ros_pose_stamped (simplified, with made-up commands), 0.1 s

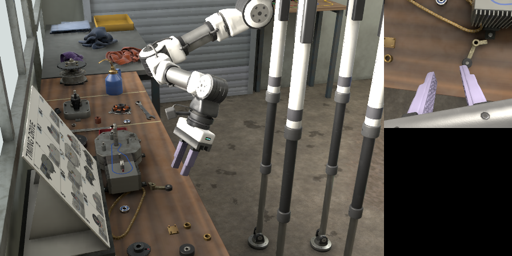R 488 464 82, 37 22 -90, 52 -85 1, 36. Base. Camera 491 1485 690, -3 -90 -43, -100 3 0
pose: {position: {x: 0.4880, y: 0.4641, z: 0.0823}, orientation: {x: -0.939, y: -0.265, z: -0.213, w: 0.057}}
gripper: {position: 0.0357}
base: {forward: 0.0000, left: 0.0000, turn_left: 0.000}

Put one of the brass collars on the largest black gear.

pose: {position: {x: 0.4754, y: 0.5159, z: 0.0803}, orientation: {x: -0.948, y: -0.228, z: -0.216, w: 0.049}}
